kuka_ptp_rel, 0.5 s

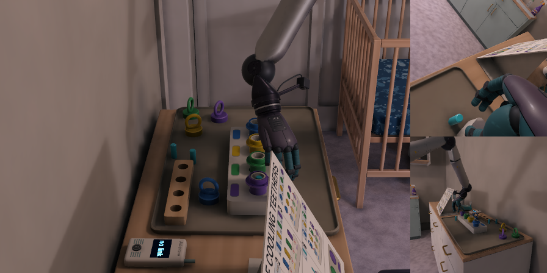R joints 0 66 18 81 29 45 -124, 514 206 99, 0 0 -100, -33 95 0, 30, tips 15 24 124, 24 70 125, 6 70 125, -10 40 66, -21 40 59. Torso joints 892. Base. Camera 665 1368 839, 2 -87 -48, -100 0 -4

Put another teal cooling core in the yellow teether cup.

PTP_REL {A1 -0.82, A2 1.86, A3 -0.36, A4 -1.80, A5 -1.49, A6 1.60, A7 -1.85}
GRIP(30.4)
